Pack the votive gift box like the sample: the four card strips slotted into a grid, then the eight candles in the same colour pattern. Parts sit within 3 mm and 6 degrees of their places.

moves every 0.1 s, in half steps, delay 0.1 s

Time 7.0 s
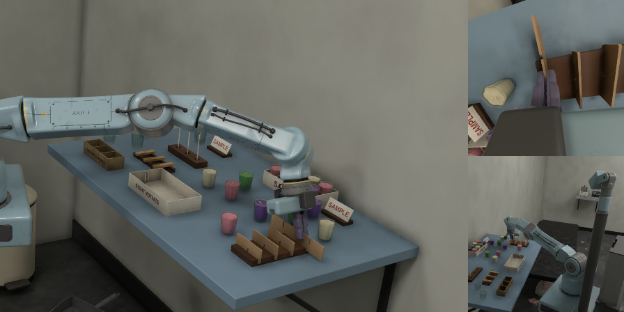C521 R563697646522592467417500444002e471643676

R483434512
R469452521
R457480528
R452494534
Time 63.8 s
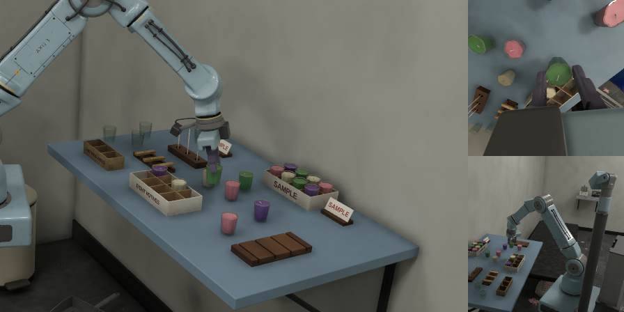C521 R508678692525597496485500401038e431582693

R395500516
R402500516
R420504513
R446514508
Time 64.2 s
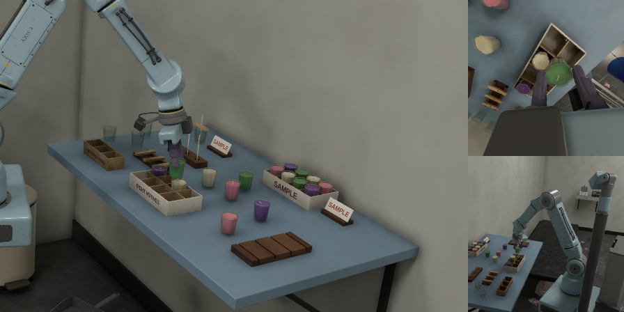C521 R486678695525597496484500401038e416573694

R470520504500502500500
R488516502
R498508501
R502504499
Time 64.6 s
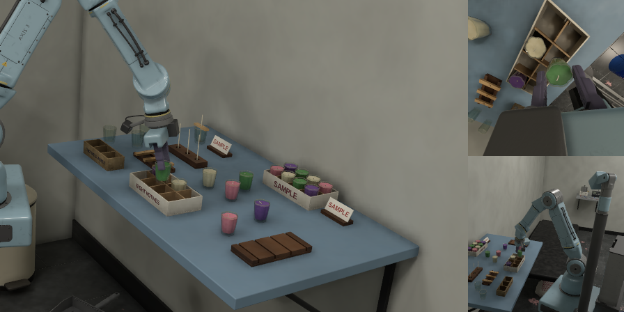C521 R480681696525597495483500401038e413572695

hold
R500500500
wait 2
R501518502500498500500
R501538502
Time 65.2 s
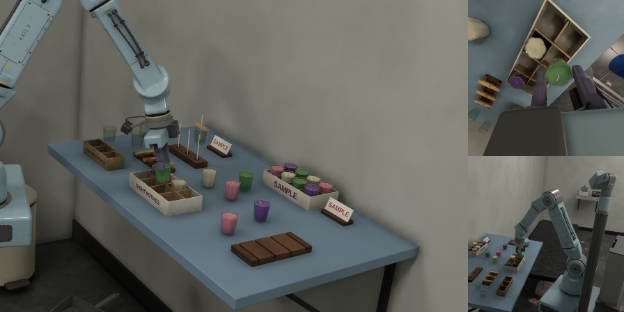C521 R481682696525597496483500401038e413572695

R501548502
R498546501
R498536501
R500524500
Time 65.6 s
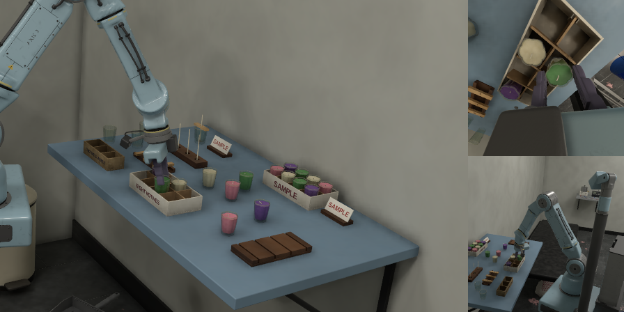C521 R481692697525597496484500401038e420576697

R500512500
R500506500500498500510
R500500500500498500509
hold
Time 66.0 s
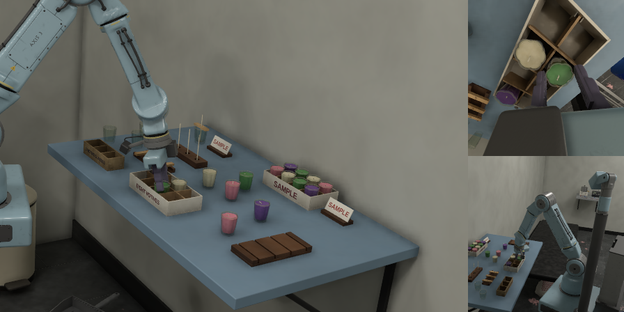C521 R481694697525597496485500401045e422577697

hold
R500500500
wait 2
R501480502
R507460502501500502500
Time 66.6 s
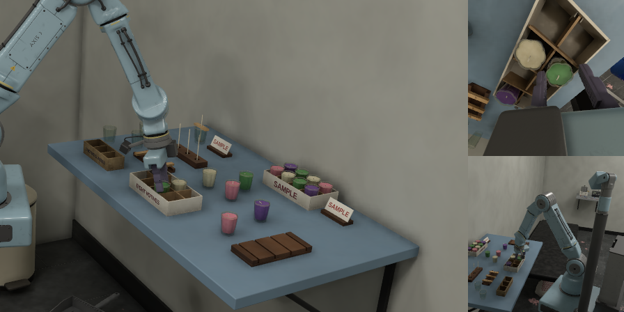C521 R481694697525597496485500401047e422577697

R534456494501492504500
R567468487501484508503
R593484480502478512500
R605492478502474512500
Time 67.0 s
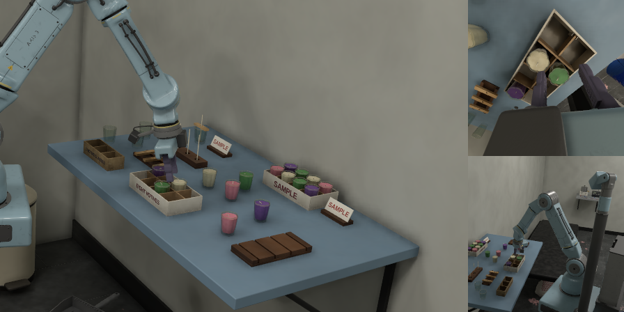C521 R488686696522598498491500400048e422576693

R607498477500474513500
R607498479498474513500
R605500480498476513500
R600500477500476511503
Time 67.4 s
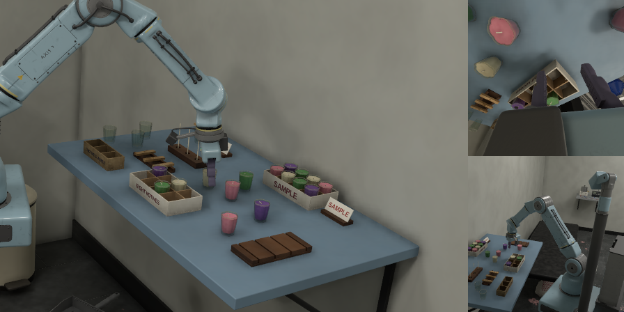C521 R511685691512599500510499401050e439587687

R593498480499478509500
R583498483499480509500
R568502489498484507500
R551514488498488505500
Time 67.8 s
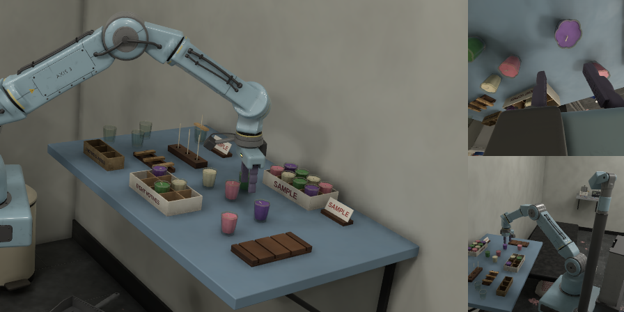C521 R531685688503600500527499404053e454604683

R530520494499494503500
R514514497500498500500
R504508499
R500504500
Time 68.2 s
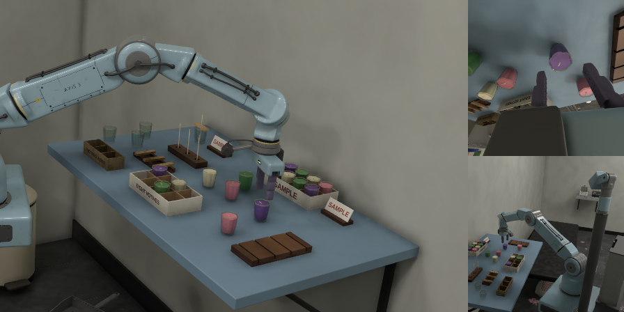C521 R539688686500600499533499405053e460614682

hold
hold
R498514501500502500500
R498526501500504500497
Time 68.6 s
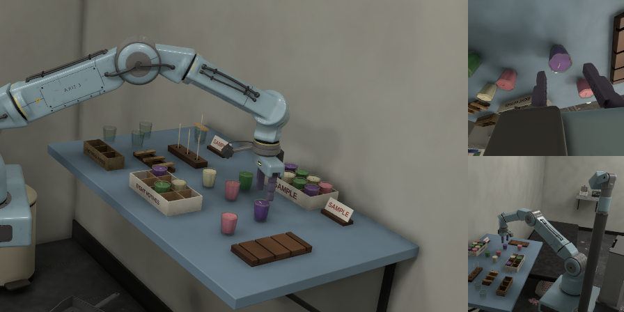C521 R539689686501600499532499405053e460615682

R500532500
R501526497500500500494
R502518493
R502512493
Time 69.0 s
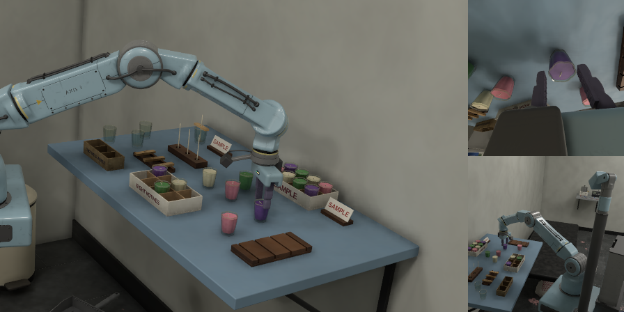C521 R539695686500600499531499405045e462617682

R501506496
hold
R499500498500502500460
R500500500500502500460
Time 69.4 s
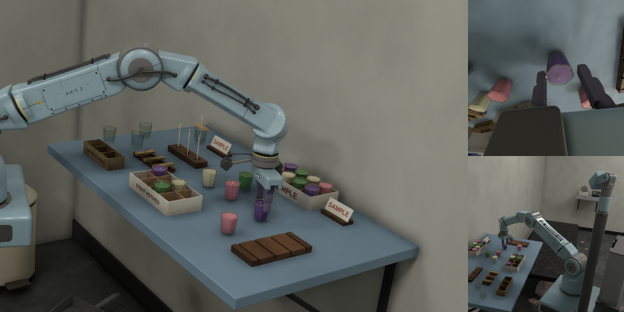C521 R539696685500600499531499405043e462618682

R500500500500500500461
hold
hold
hold
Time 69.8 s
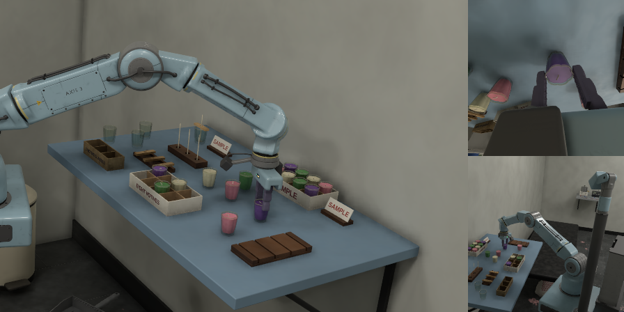C521 R539696685500600499531499405038e462618682

R500496500
R500476500
R500452500
R497430499
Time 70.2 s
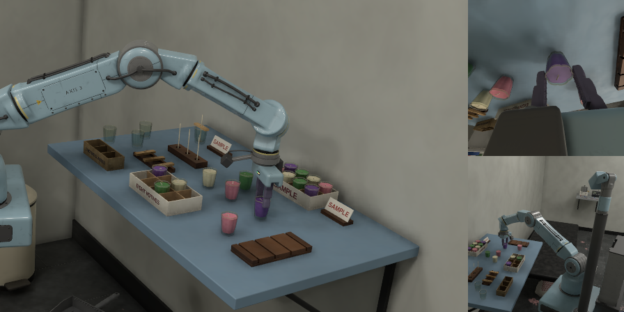C521 R539692685500600499531499405038e462617682

R489422500500502500500
R458440502500510500500
R428468506500520500500
R407484507500524500500
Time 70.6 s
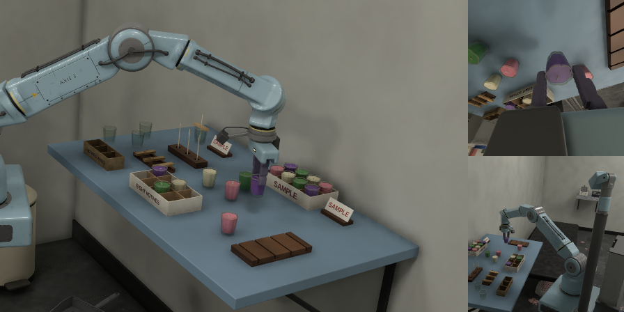C521 R533679685501600500525499403038e456607682

R400494505500526500500
R394498506501528502500
R388498506501530502500
R390500507498528501500
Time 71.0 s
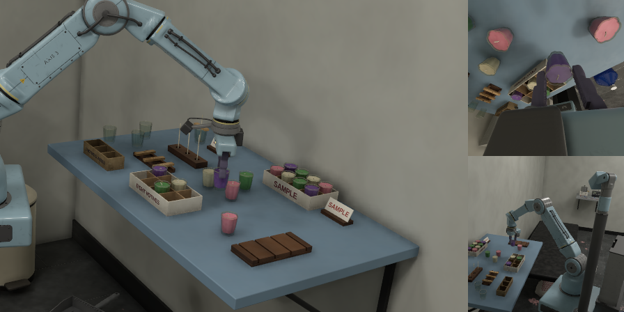C521 R511678686501600500505500400038e441589684

R392500506498528501500
R411504506501522502500
R439514502501516502500
R466518501
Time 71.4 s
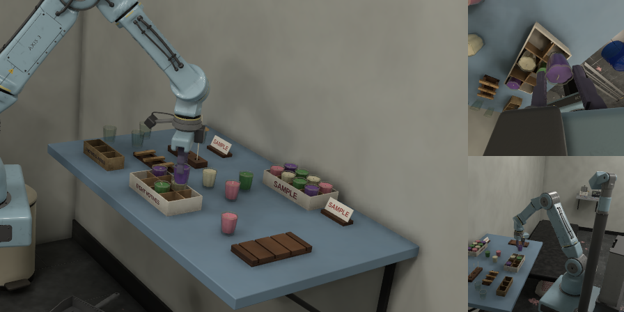C521 R489678686501600500486500401038e426577685

R486516503498502501500
R496510501500502500500
hold
hold
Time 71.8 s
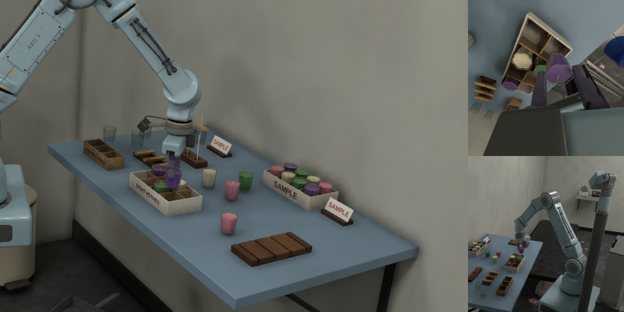C521 R486682687501600500483500401038e425577686

hold
R502518499
R502538499
R503552501500502500500
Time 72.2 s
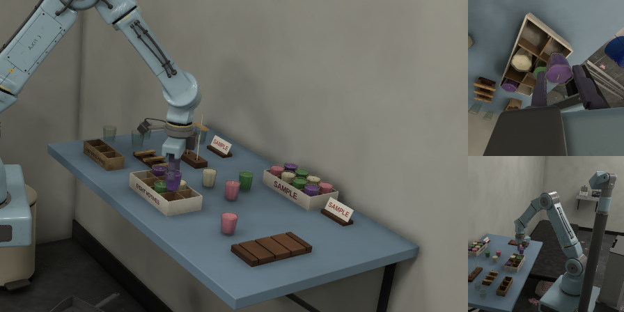C521 R487684687501600500483500401038e426577686

R500550500
R498538501
R498526501
R500512500
